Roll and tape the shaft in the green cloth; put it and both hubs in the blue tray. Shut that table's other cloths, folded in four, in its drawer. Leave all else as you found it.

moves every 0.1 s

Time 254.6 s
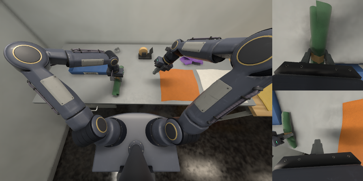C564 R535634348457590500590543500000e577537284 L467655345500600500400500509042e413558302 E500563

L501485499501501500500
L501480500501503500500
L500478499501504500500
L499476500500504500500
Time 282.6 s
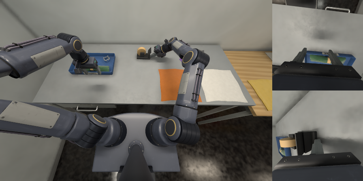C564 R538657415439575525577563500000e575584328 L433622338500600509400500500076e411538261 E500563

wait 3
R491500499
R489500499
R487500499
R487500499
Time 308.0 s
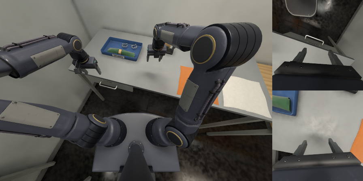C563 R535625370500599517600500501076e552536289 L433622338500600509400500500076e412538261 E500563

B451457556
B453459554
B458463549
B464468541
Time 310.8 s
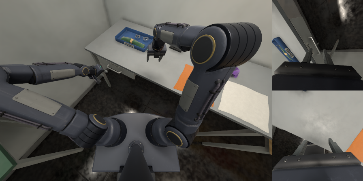C564 R535625370500598517600500501076e551536289 L440650360526580554423551462036e402549276 E500563

L505520516509489489500
L505519516509489489500
L504519516510488490500e513512537
L503519516510488490500e510518537
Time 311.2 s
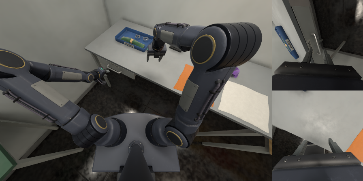C564 R535625370500598517600500501076e551536289 L442659367528568568438567459036e406553290 E500563

L503520516509488490500
L502520516509489490500
L503520516510489490500
L502520516509488490500
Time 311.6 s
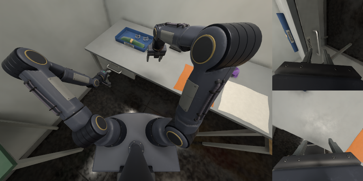C564 R535625370500598517600500501076e551536289 L443668374525554581456580460036e406565303 E500563

L503520516509488490500
L503519515509488490500
L502516512508490491500
L502513510507492493500
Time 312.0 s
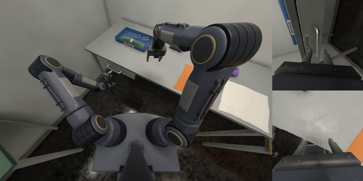C564 R535625370500598517600500501076e551536289 L444676381517540590475590464036e404582312 E500563

L501509506505494495500
L502505503503497497500
L501501501
hold
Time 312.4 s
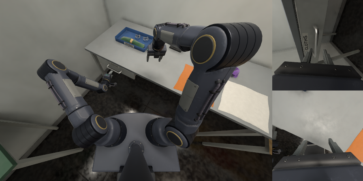C564 R535625370500598517600500501076e551536289 L444679383514535593481593468036e403589314 E500563

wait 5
L501499500
hold
hold
hold
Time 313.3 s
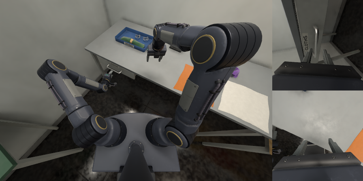C564 R535625370500598517600500501076e551536289 L444679383514535592481593468036e403589315 E500563

L501500503
L502501508
L503503514
L503504518
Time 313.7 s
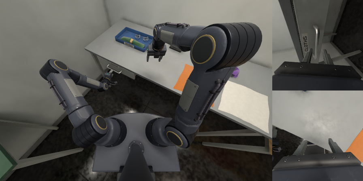C564 R535625370500598517600500501076e551536289 L445680388515535593481593468036e404590316 E500563

L503505520
L503504520500499500500
L503503516
L503502511
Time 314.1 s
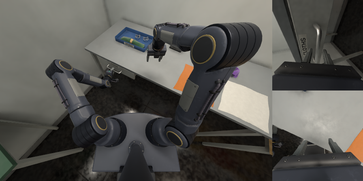C564 R535625370500598517600500501076e551536289 L446682395514535593481593468036e407593318 E500563

hold
hold
L500499499
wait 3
L501499499500500500493
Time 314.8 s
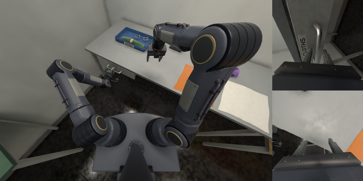C564 R535625370500598517600500501076e551536289 L446683396514535593481593468036e407593319 E500563

hold
hold
L500499499500500500493
hold
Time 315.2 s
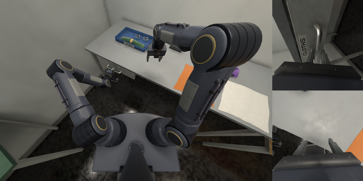C564 R535625370500598517600500501076e551536289 L446683396514535593481593467022e407593319 E500563

L500499499500500500493
hold
L500499500500500500494
hold
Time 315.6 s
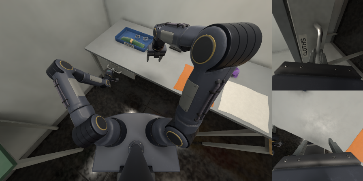C564 R535625370500598517600500501076e551536289 L446682396514535593481593468012e407593319 E500563

L500501499500500500496
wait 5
L499501498
L498501495
L496501491
L493501486
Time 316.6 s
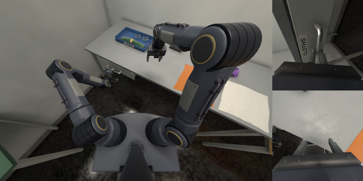C564 R535625370500599517600500501076e551536289 L445682395514535593481593468012e406593318 E500563

L490501482
L487501477
L485501473
L483501468
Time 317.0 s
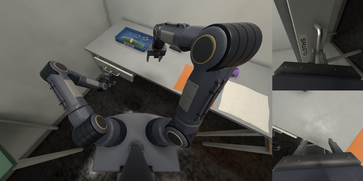C564 R535625370500599517600500501076e551536289 L440682387514535593481593468012e402592314 E500563

L480501465e486495486
L479501462
L478501460
L477501459
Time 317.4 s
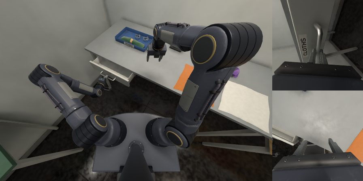C564 R535625370500599517600500501076e551535289 L432682372514535593482593468012e395590307 E500563

L478501460
L479501462
L480501463
L482501466
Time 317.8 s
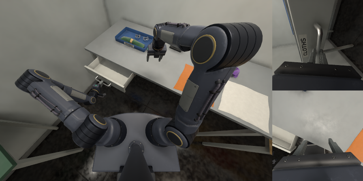C564 R535625370500599517600500501076e551535289 L423682357515535593482593468012e388588298 E500563

L485501470
L487501475
L490501479
L493501484
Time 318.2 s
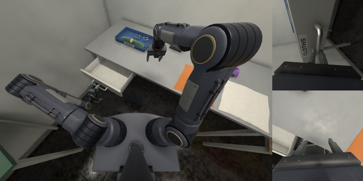C564 R535625370500599517600500501076e551536289 L417682348514535593482593468012e384588292 E500563

L496501488
L498501492
hold
hold
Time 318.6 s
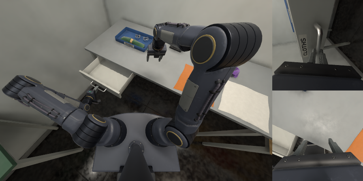C564 R535625370500598517600500501076e551536289 L416682345514535593482593468012e383587291 E500563

L501501497
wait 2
L500501496
L499501494
L497501491
L496501488
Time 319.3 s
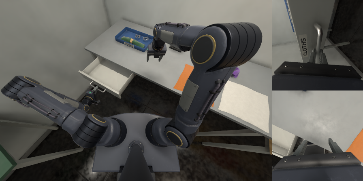C564 R535625370500599517600500501076e551536289 L415682343514535593482593468012e383587290 E500563

L494501484
L493501483
L493501483
L495501486
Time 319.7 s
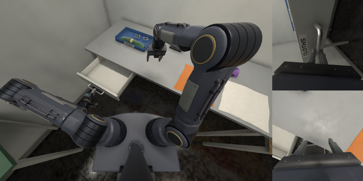C564 R535625370500599517600500501076e551536289 L412682338514534593482593468012e381587286 E500563

L497501490
L499501493
hold
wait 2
L501501497499500500524
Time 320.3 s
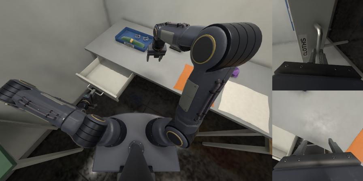C564 R535625370500598517600500501076e551536289 L411682336514535593482593468012e380587285 E500563

hold
hold
hold
hold
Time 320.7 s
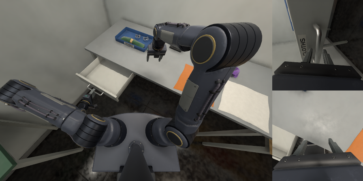C564 R535624370500598517600500501076e551536289 L411682336514535592482593467036e380587285 E500563

hold
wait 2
Le506500512
Le514499526
Le520501534
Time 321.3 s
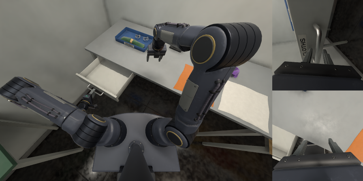C563 R535625370500598517600500501076e551536289 L411683336514535592482593467036e383587290 E500563

L501500500e522503535
Le523505533
Le525506533
Le528507534
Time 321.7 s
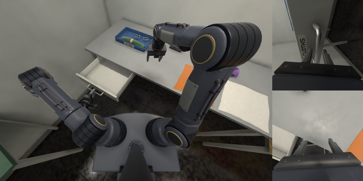C564 R535625370500599517600500501076e551536289 L411683336515535592482593467036e392588304 E500563

Le530511533
L501499498e527512528
L500497495e515509514
L499495490
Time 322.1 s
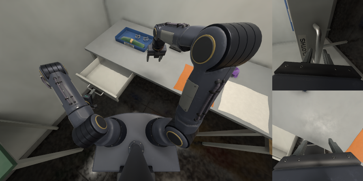C564 R535625370500598517600500501076e551536289 L411682335515535592482593467036e402592315 E500563

L498492481
L497489475
L497485474500501501500
L499482478500502502500e497489495
